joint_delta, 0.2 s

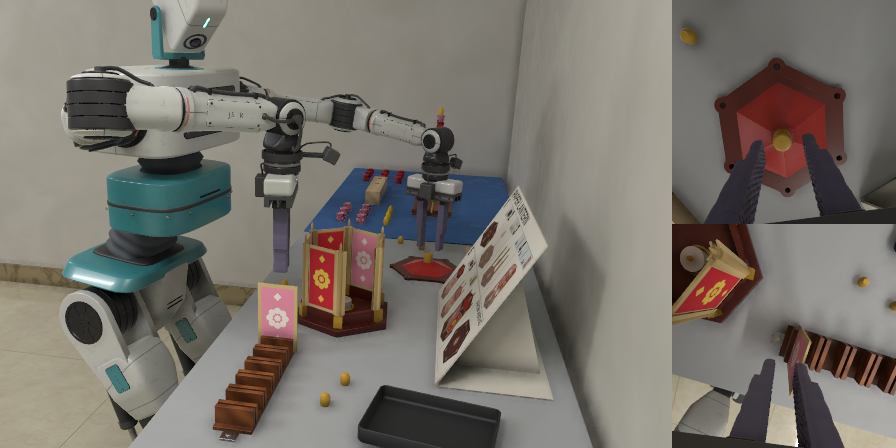R joints 107 49 -105 115 100 -83 44, 408 -202 171, 0 1 -100, 34 -94 -1, 20. L joints 81 44 -88 69 85 -84 -80, 563 331 73, 0 0 -100, 96 -27 0, 40. Torso joints 315. Base. Camera 869 -1168 559, -33 90 -28, 93 36 3

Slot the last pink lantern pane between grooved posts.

R505525477500490510561500 L500500500500500500500500 B500500500
